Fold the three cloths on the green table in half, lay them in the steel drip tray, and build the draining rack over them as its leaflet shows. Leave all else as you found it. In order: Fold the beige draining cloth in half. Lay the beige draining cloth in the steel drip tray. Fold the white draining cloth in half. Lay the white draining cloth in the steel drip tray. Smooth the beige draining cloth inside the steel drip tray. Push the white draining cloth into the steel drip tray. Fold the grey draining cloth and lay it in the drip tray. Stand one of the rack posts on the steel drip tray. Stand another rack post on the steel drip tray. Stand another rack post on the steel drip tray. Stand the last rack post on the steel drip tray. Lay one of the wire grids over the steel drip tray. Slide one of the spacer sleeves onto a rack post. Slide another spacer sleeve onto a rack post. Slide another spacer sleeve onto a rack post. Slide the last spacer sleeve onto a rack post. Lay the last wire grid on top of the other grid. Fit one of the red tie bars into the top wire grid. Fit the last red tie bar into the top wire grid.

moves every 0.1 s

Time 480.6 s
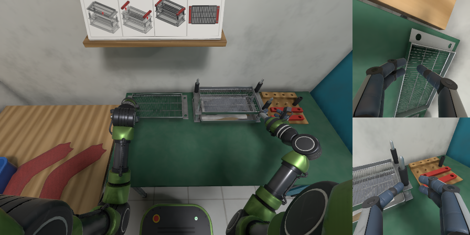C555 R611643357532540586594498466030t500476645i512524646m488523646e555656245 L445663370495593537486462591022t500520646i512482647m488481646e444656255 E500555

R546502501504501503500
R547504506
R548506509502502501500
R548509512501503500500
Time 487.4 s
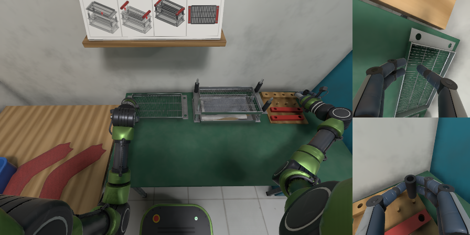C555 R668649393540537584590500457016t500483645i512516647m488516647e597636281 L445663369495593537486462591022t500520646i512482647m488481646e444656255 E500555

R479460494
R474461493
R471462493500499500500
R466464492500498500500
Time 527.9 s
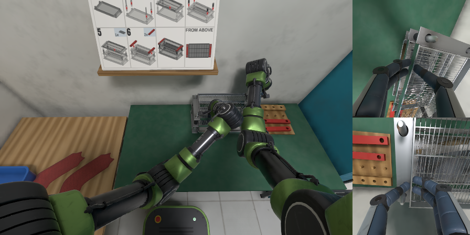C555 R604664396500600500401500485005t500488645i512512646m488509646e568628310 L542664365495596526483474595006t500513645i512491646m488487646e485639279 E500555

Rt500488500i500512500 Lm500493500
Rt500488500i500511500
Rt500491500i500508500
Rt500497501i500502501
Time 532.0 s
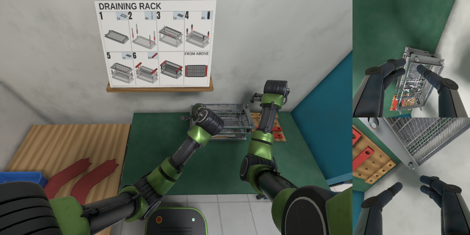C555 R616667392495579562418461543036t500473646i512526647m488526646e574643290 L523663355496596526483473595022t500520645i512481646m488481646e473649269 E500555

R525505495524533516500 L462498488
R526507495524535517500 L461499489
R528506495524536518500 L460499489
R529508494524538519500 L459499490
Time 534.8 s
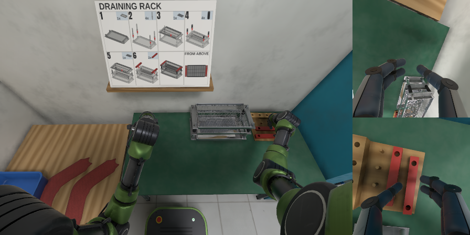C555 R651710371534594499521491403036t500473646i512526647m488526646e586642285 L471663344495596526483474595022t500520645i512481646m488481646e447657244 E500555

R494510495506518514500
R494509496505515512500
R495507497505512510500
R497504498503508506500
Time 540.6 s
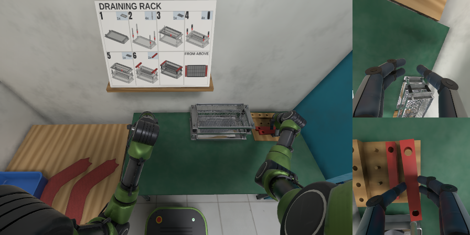C555 R649706371519598501505500400020t500483645i512520647m488521646e587642284 L471663345495596526483474595022t500520645i512481646m488481646e447657244 E500555

R496464505500489500500
R494462506500486500500
R491460507500484500500
R487459509500481501500
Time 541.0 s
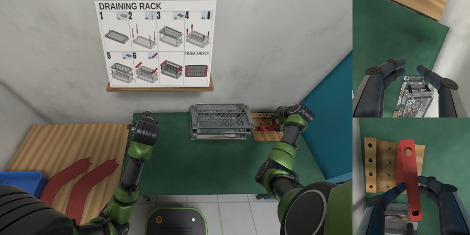C555 R647694373519598504520500402020t500483645i512520647m488521646e588642284 L471663345495596526483474595022t500520645i512481646m488481646e447657244 E500555

R484458510500479501500
R481461511500477500500
R478465511500476500500
R476473510500475500500
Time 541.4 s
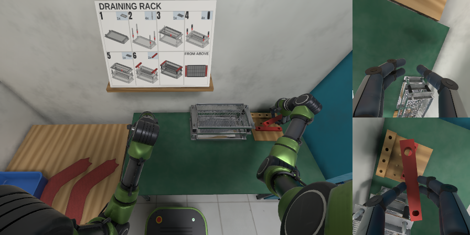C555 R642681377518598509544500410020t500483645i512520647m488521646e589640287 L470663345495596526483474595022t500520645i512481646m488481646e447657244 E500555

R476479510500474501500
R475485509500473501500
R474489509500473501500
R473491508500474500500
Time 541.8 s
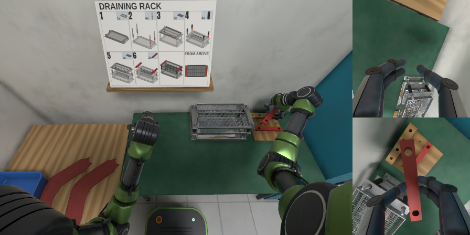C555 R633676380514598513570500428020t500483645i512520647m488521646e589637290 L471663345495596526483474595022t500520645i512481646m488481646e447657244 E500555

R473492508500475500500
R473494507500475500500
R473495506500476501500
R475497505500477501500
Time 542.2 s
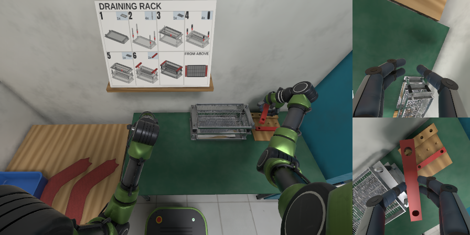C555 R624674383509598517588500452020t500483645i512520647m488521646e589636294 L471663344495596526483474595022t500520645i512481646m488481646e447657244 E500555

R477498505500478500500
R478500504500480500500
R480501503500481500500
R482503503500483500500
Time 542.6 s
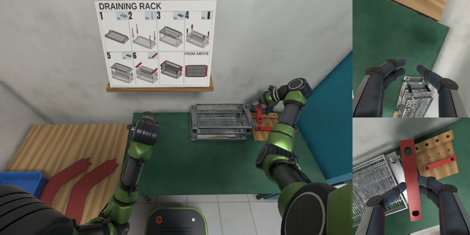C555 R617674385505598519597500475020t500483645i512520647m488521646e588634296 L471663344495596526483474595022t500520645i512481646m488481646e447657244 E500555

R483504502500484500500
R485504502500487500500
R487503501500489501500
R490502500500491501500
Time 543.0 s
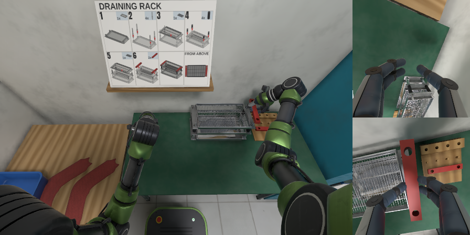C555 R612676386502598519600500491020t500483645i512520647m488521646e587633298 L471663344495596526483474595022t500520645i512481646m488481646e447657244 E500555

R492502500500493500500
Rt500515495i500484494m500486495
hold
R498499499500499500500
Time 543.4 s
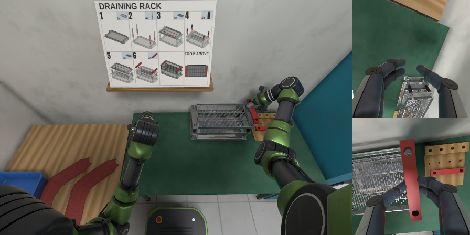C555 R610677386500598519600500497020t500482645i512520646m488520646e587632299 L471663344495596526483474595022t500520645i512481646m488481646e447657244 E500555

hold
hold
hold
R500499498
R500501498500500501500
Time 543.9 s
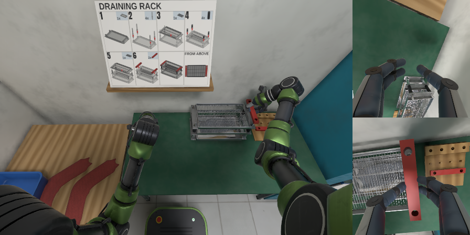C555 R610677386500598519600500498020t500482646i512519646m488520646e587632299 L471663344495596526483474595022t500520645i512481646m488481646e447657244 E500555

R501503497
R500505498
R500506498
R499506499
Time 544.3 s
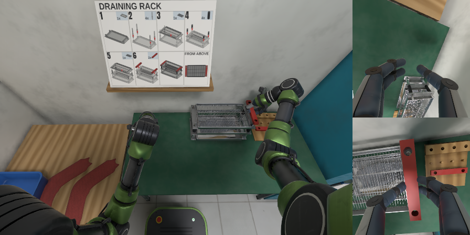C555 R611679386499598519600501498020t500482646i512519646m488520646e587632299 L471663344495596526483474595022t500520645i512481646m488481646e447657244 E500555

R499506499
R499506499
R499506499
R499506499
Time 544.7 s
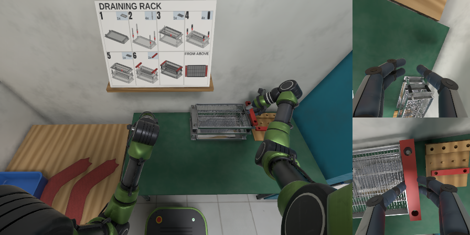C555 R611681386499598519600501498020t500482646i512519646m488520646e587632299 L471663344495596526483474595022t500520645i512481646m488481646e447657244 E500555

R499505499
R499505499
R499504499
R499504499
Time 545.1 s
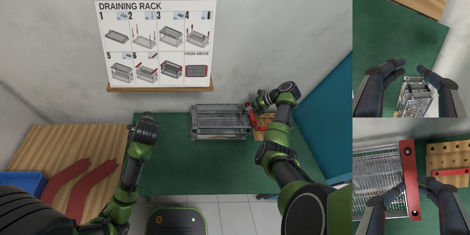C555 R611683386499598519600501498020t500482646i512519646m488520646e587632299 L471663344495596526483474595022t500520645i512481646m488481646e447657244 E500555

R499503499
R499503499
R499499499
hold
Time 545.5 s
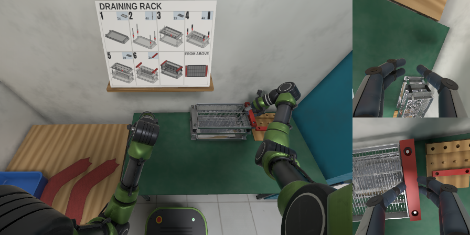C555 R611684387499598519600501498020t500482646i512519646m488520646e587632299 L471663345495596526483474595022t500520645i512481646m488481646e447657245 E500555

hold
hold
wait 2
Rt500510497i500491498m500492498
R499498498t500502500i500498500m500499500
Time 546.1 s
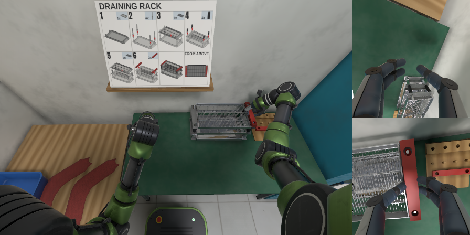C555 R611684386499598519600501498020t500482646i512519646m488520646e587632299 L471663344495596526483474595022t500520645i512481646m488481646e447657244 E500555

Rt500499500i500501500m500501500
Rt500497500i500502500m500502500
R499499499t500496499i500503499m500503499
Rt500493500i500505500m500505500
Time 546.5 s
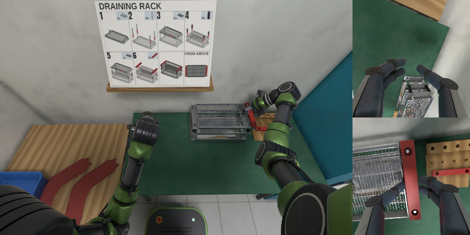C555 R610684386499598519600501498025t500480646i512522647m488522646e587632299 L471663344495596526483474595022t500520645i512481646m488481646e447657244 E500555

Rt500494500i500504500
Ri500502500m500502501
hold
R499498499
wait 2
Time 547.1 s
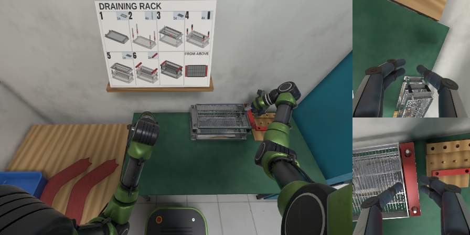C555 R610684386499598519600501498035t500473646i512525646m488526647e587632299 L471663344495596526483474595022t500520645i512481646m488481646e447657244 E500555

hold
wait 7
R499495499
R499491499501499500500
R499486499
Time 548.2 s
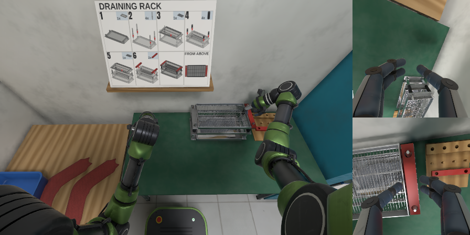C555 R610682386499598520600501498035t500473646i512525646m488526647e587632299 L471663344495596526483474595022t500520645i512481646m488481646e447657244 E500555

R499484499
R500484499500501500500
R502486499500503500500
R508489498500508500500
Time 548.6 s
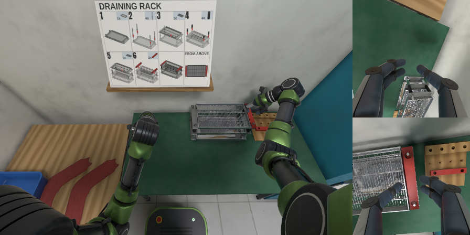C555 R611677386499598520600501497035t500473646i512525646m488526647e587632299 L471663344495596526483474595022t500520645i512481646m488481646e447657244 E500555

R515491498500513500500
R523493498500519500500
R528494498500523500500
R529497497500526500500
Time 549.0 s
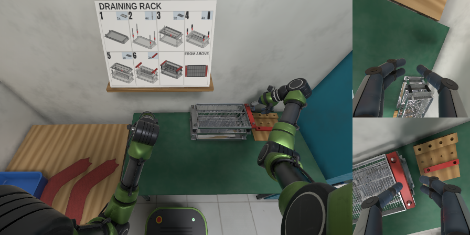C555 R619675386503598519597502475035t500473646i512525646m488526647e589632298 L471663344495596526483474595022t500520645i512481646m488481646e447657244 E500555

R527500497500527500500
R525503497500527499500
R524506497500526499500
R524509497501526499500
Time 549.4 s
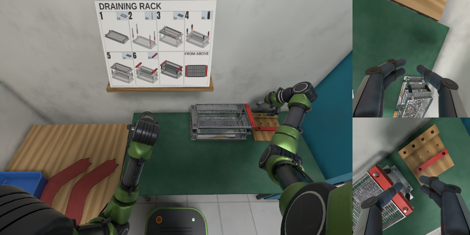C555 R628677385509598517584501446035t500473646i512525646m488526647e590634295 L470663344495596526483474595022t500520645i512481646m488481646e447657244 E500555

R523512497501525499500
R521514497501525499500
R517516498500525500500
R513518498500526500500
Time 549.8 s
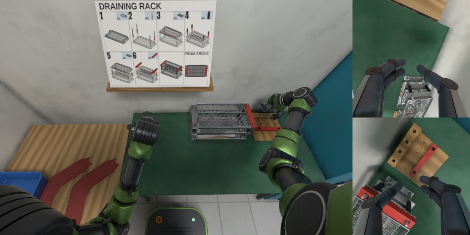C555 R636682385514598513564501424035t500473646i512525646m488526647e590635293 L471663344495596526483474595022t500520645i512481646m488481646e447657244 E500555

R508520498500527500500
R505522498501528499500
R503524498501528499500
R502527498501527499500
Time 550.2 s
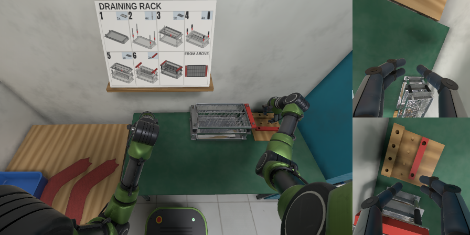C555 R638689384517598509540501408035t500473646i512525646m488526647e588638291 L470663344495596526483474595022t500520645i512481646m488481646e447657244 E500555

R501529498500526500500
R501530499500522499500
R500529499500518499500
R499528499500514499500
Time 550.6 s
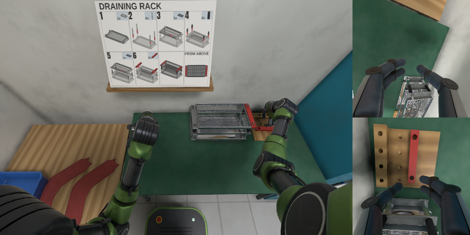C555 R639701384519598503512501401035t500473646i512525646m488526647e586639291 L471663345495596526483474595022t500520645i512481646m488481646e447657244 E500555

R498526499500511499500
R497525499500508498500
R496523499500506498500
R496520499500504498500
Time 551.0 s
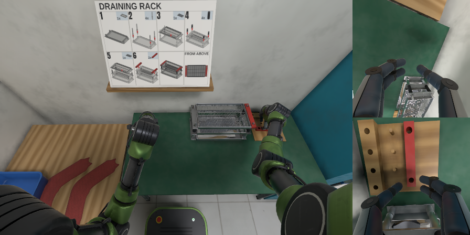C555 R638710384520598501502500400035t500473646i512525646m488526647e585638292 L471663344495596526483474595022t500520645i512481646m488481646e447657244 E500555

R496517499500503499500
R497513499500503499500
R498510499
hold
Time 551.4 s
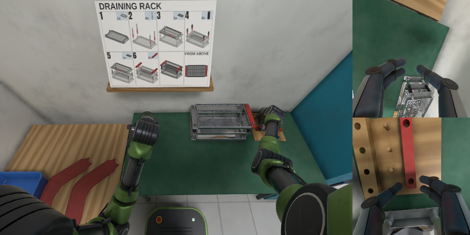C555 R638715384521598500499500400035t500473646i512525646m488526647e584638293 L471663344495596526483474595022t500520645i512481646m488481646e447657244 E500555

R498502499
hold
hold
hold
R499500499501501500500
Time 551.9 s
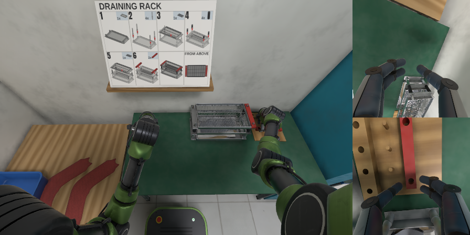C555 R637715384521598500499500400035t500473646i512525646m488526647e584637293 L471663344495596526483474595022t500520645i512481646m488481646e447657244 E500555

R500502499501502501500
R500505499
R500506499
R499508499500500500500
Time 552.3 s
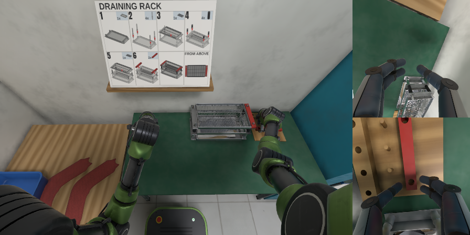C555 R637717384520598500497501400035t500473646i512525646m488526647e585637294 L471663344495596526483474595022t500520645i512481646m488481646e447657244 E500555

R499508499
R499508499
R499507499
R499506499
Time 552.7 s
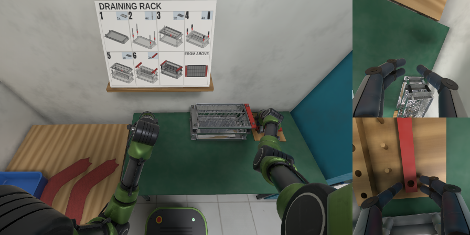C555 R637720384520598500497501400035t500473646i512525646m488526647e586636295 L471663344495596526483474595022t500520645i512481646m488481646e447657244 E500555

R499505499
R499503499
R499502499
R499501499
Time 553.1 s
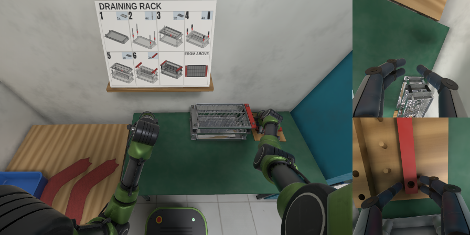C555 R637722384521598500497501400035t500473646i512525646m488526646e586635296 L471663344495596526483474595022t500520645i512481646m488481646e447657244 E500555

hold
hold
hold
Rt500506499i500496500m500496500
hold
